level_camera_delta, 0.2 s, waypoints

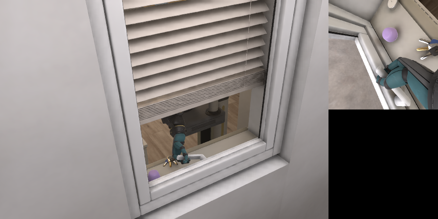R 29 673 775, 45 0 -89, -37 91 -19, 0, tips 14 35 103, 18 44 105, 3 38 101. Camera 1724, -4 51 86, 100 8 0

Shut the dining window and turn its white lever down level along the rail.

R492522503511501478501t503530483i498478489m501498498
